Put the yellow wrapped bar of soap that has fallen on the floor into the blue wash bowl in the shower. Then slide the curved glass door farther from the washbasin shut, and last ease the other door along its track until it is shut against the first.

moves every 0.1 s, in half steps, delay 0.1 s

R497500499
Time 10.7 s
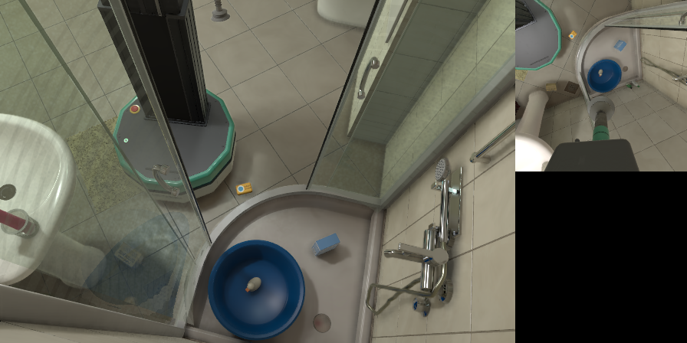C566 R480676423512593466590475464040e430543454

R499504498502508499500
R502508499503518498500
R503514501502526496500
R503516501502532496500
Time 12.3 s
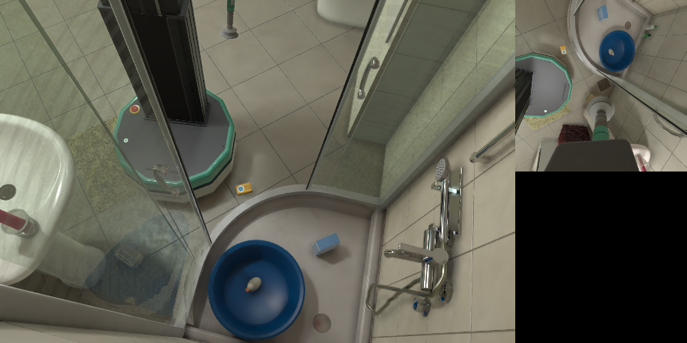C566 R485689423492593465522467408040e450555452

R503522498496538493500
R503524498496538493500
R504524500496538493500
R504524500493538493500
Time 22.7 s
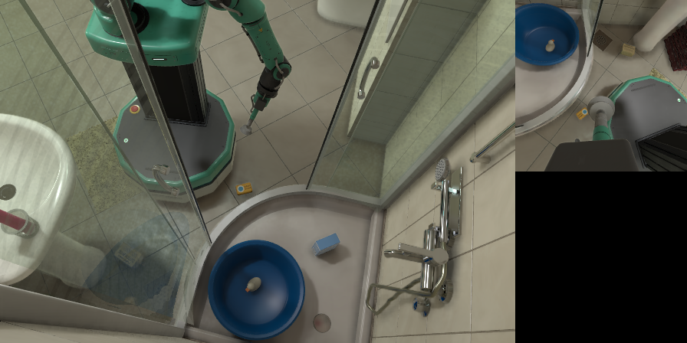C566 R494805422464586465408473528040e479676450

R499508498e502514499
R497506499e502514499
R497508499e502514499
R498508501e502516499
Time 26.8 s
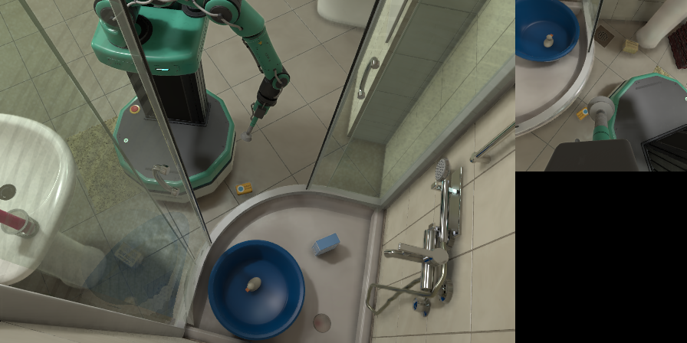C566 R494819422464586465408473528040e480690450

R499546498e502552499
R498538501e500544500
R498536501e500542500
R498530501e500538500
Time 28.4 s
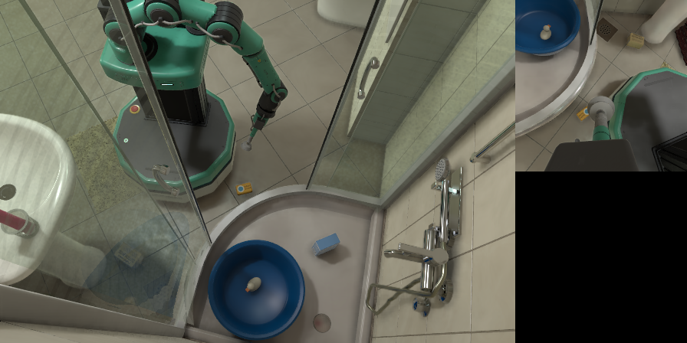C566 R494837422464586465408473528040e479707450

R499538498e504542500
R497536499e502540499
R498534501e500540500
R498534501e500540500
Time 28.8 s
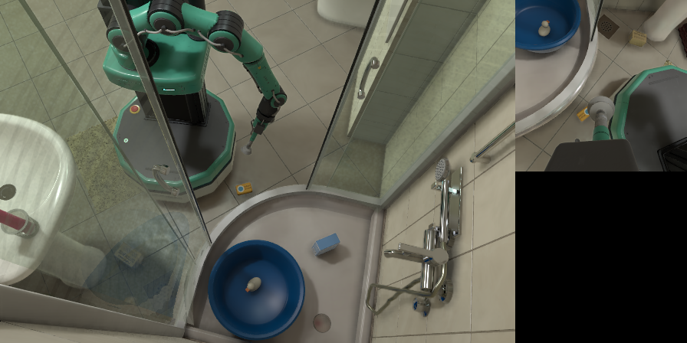C566 R494845422464586465408473528040e480715449

R498536501e502542499
R500532500e502538499
R500530500e502536499
R499530498e502534499
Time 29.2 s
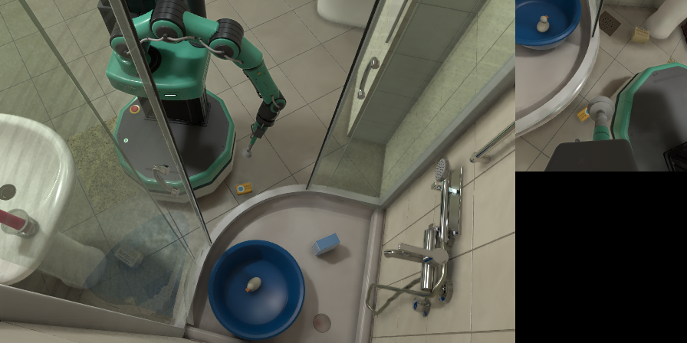C566 R495852422464586465408473528040e480722450

R497528499e502534499
R498526501e502532499
R498524501e502530499
R500522500e502528499
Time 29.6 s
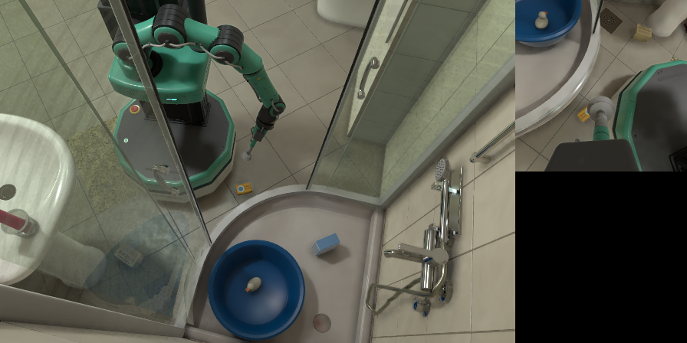C566 R495858422464586465408473528040e480729450

R499522498e502528499
R497520499e502526499
R497520499e502526499
R500518500e502524499
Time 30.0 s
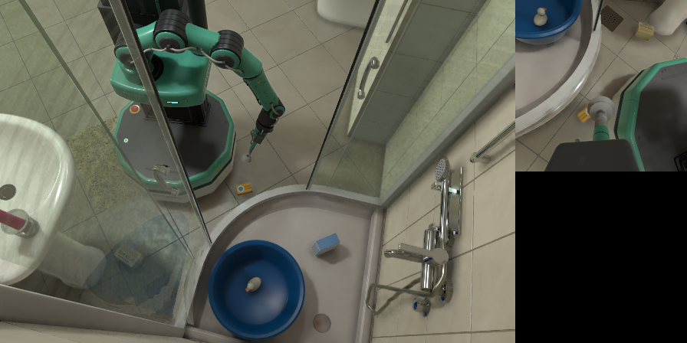C566 R494863422464586465408473528040e480733450

R500520500e502526499
R498522501e502528499
R498524501e502530499
R498522501e502528499
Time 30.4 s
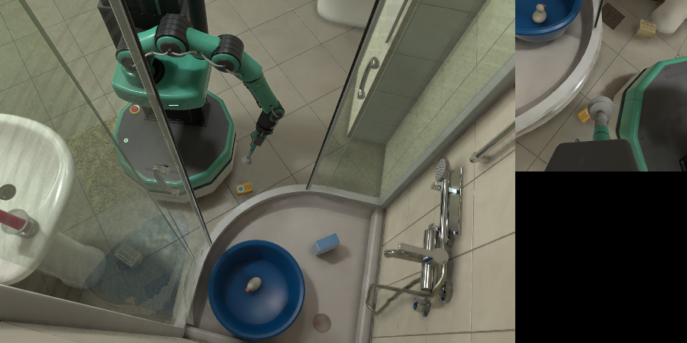C566 R494867422464586465408473528040e480738450

R500518500e502524499
R497516499e502522499
R497516499e502522499
R497516499e502522499
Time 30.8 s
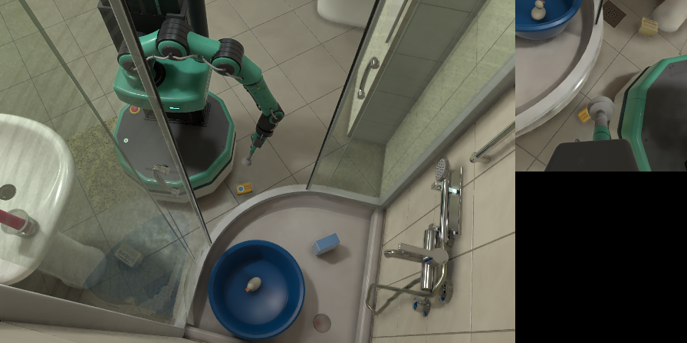C566 R494871422464586465408473528040e480742450

R500516500e502522499
R500516500e502522499
R500516500e502522499
R498516501e502522499
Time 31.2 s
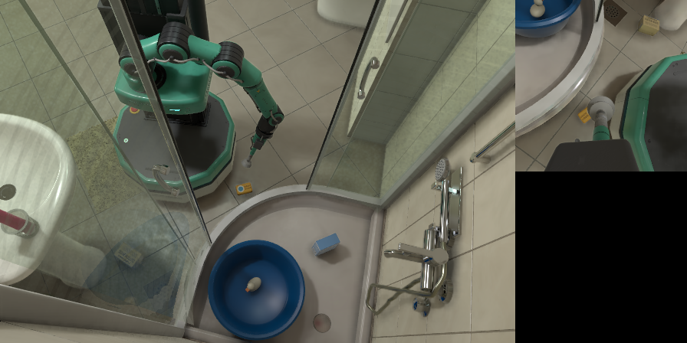C566 R495875422464587465408473528040e480745450

R498514501e502520499
R497512499e500518500
R499512498e502518499
R500510500e502516499
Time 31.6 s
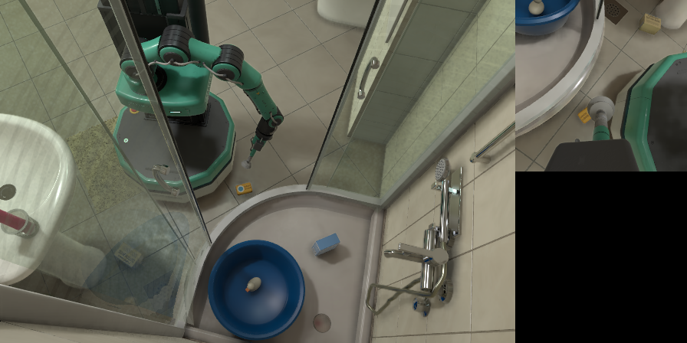C566 R494878422464586465408473528040e480749450

R500512500e502518499
R498516501e502520499
R497514499e502518499
R498508501e500514500
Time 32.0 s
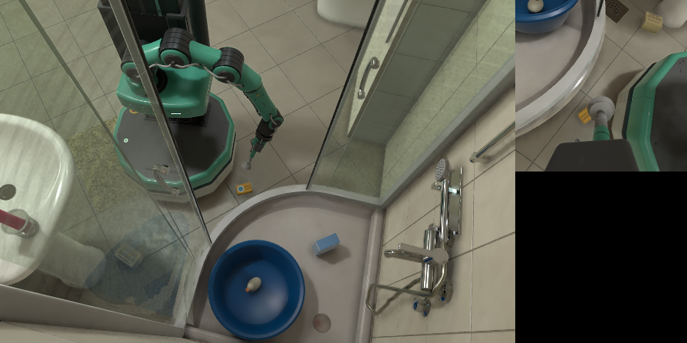C566 R495881422464587465408473528040e480751450

R498510501e500516500
R500510500e502516499
R499508498e502514499
R499508498e502514499
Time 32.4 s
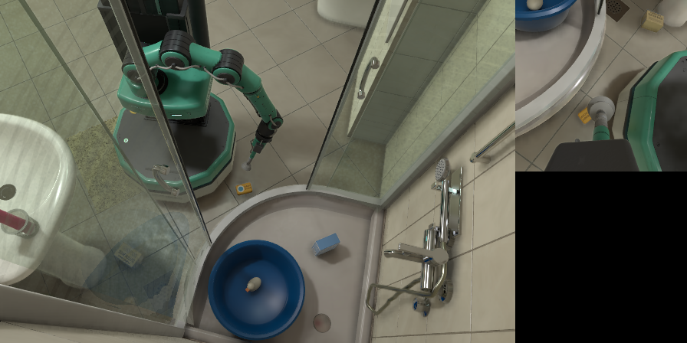C566 R495883422464587465408473528040e480754450

R500508500e502514499
R500508500e502514499
R498508501e502514499
R498508501e502514499
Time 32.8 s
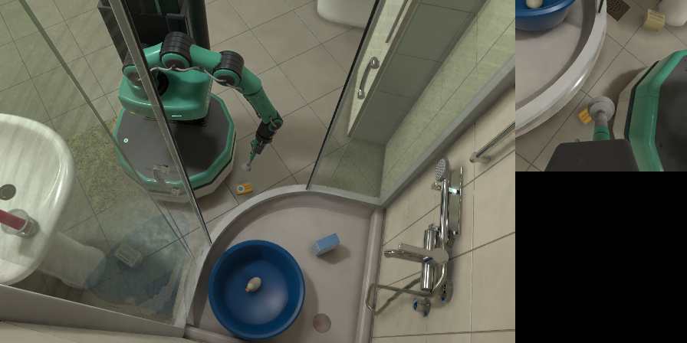C566 R494885422464586465408473528040e480755450

R498508501e502514499
R500508500e502514499
R499508498e502514499
R499508498e502512499
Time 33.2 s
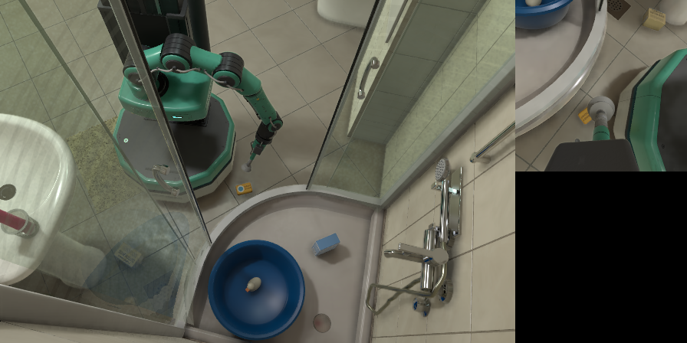C566 R495886422464587465408473528040e480757450

Re502510499
R498504501e500510500
R498506501e500512500
R500508500e502512499
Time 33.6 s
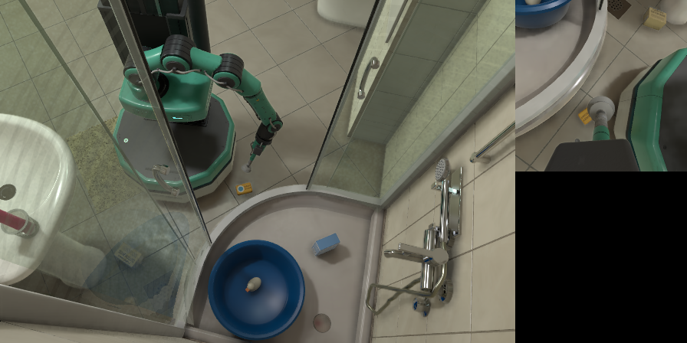C566 R494888422464586465408473528040e480759449

R500506500e502512499
R498508501
hold
R500500500
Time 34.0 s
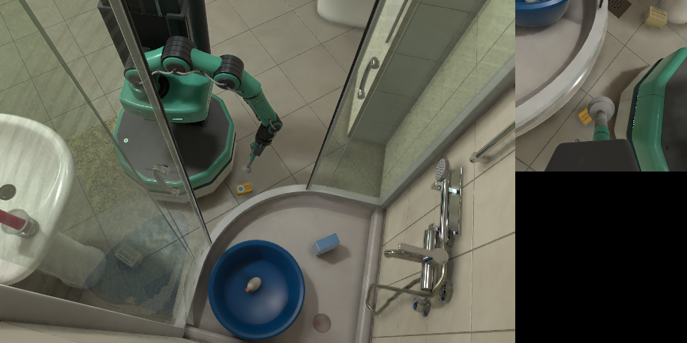C566 R494889422464586465408473528040e480760450

hold
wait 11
R500508500e502514499
R500520500e502526499
R497532499e500536500
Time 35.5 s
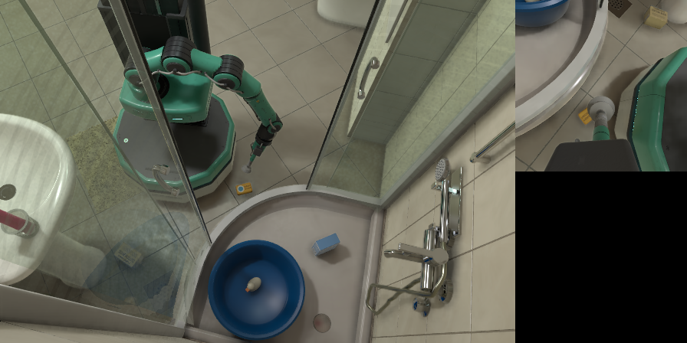C566 R495890422464587465408473528040e480761450

R498540501e500544500
R500550500e503554501
R500554500e503558501
R499552498e502556499
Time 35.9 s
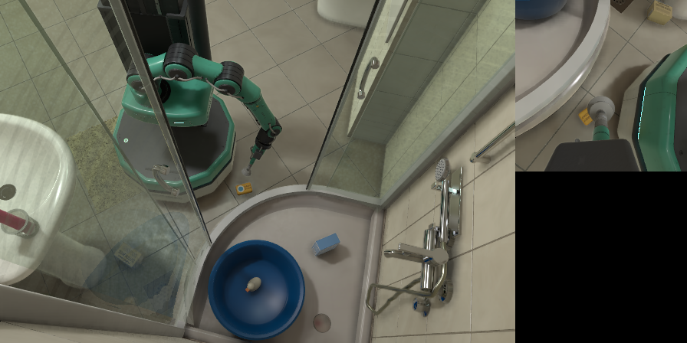C566 R494899422464586465408473528040e480770450

R497544499e500550500
R498542501e500546500
R498542501e501546502
R500540500e502544499
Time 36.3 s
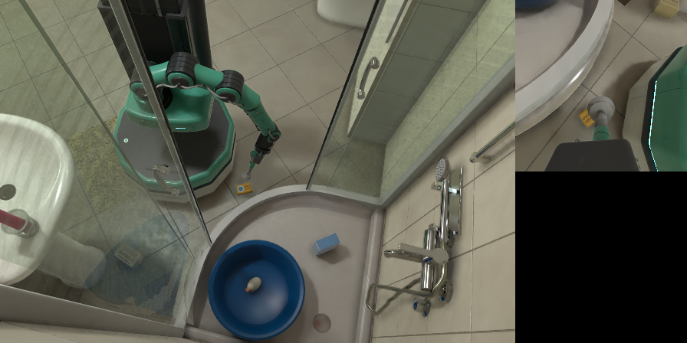C566 R494909422464586465408473528040e480780450

R500536500e502542499
R500536500e500540500
R498536501e500540500
R500534500e500540500
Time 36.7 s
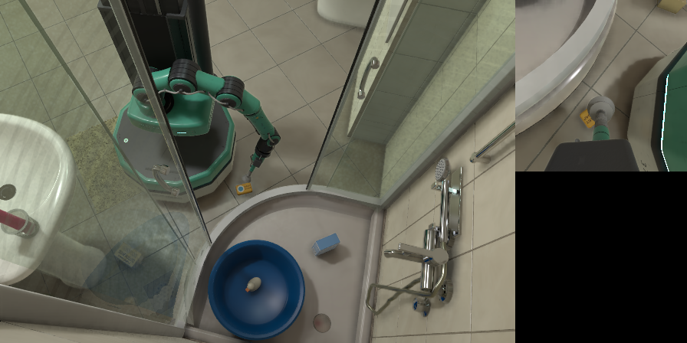C566 R494917422464586465408473528040e480788450

R500536500e502540499
R499536498e502540499
R499532498e500536500
R500530500e500536500
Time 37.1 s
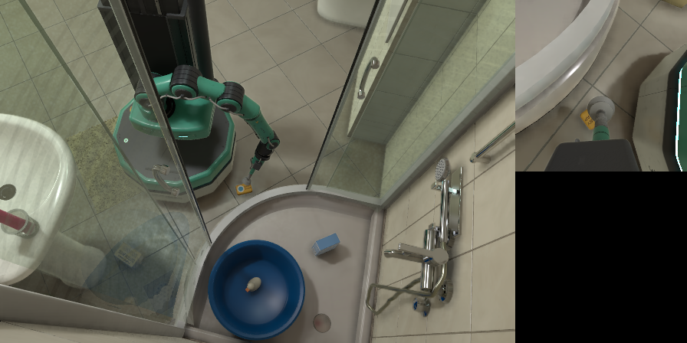C566 R494925422464586465408473528040e480796450

R500530500e500536500
R500530500e500536500
R498530501e500536500
R498528501e500534500
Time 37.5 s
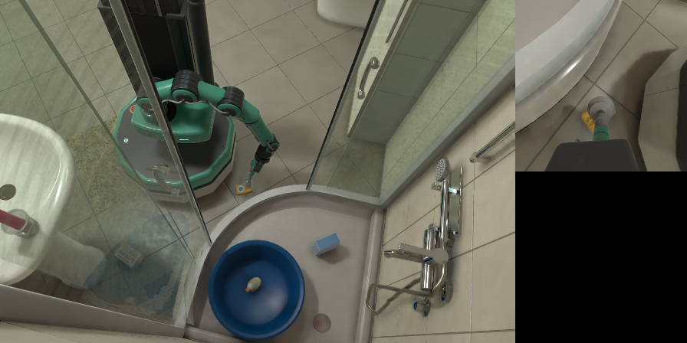C566 R494932422464586465408473528040e480803450

R500520500e500526500
R500510500e500516500
Re502506499
Re502504499
